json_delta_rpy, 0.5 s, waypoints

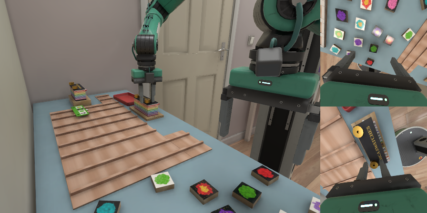R 345 -391 74, 0 -1 -100, -90 43 0, 35. L 496 66 138, 0 0 -100, 0 -100 0, 110. Base. Camera 816 143 304, -67 -66 -34, -70 71 0

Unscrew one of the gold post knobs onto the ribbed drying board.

{"right": {"position": {"x": -0.2, "y": -0.3, "z": -0.1}, "rotation": {"roll": 0.2, "pitch": -0.5, "yaw": -61.9}}, "left": {"position": {"x": 0.2, "y": -0.1, "z": -0.2}, "rotation": {"roll": 0.0, "pitch": -0.1, "yaw": 0.0}}, "base": {"forward": 0.1, "left": 0.1, "turn_left": 0.0}}
